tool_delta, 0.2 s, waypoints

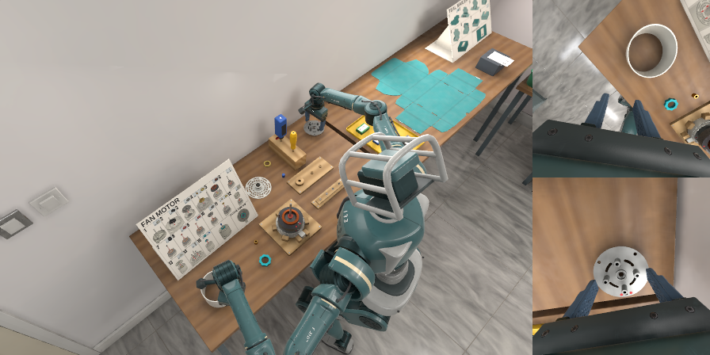R 188 1319 1252, 0 100 0, -70 0 72, 84. L -155 1186 360, 0 100 0, 20 0 98, 43. Base. Camera 2147, -3 82 58, 100 4 0

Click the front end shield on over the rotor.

R500500507500500500500 B500500500
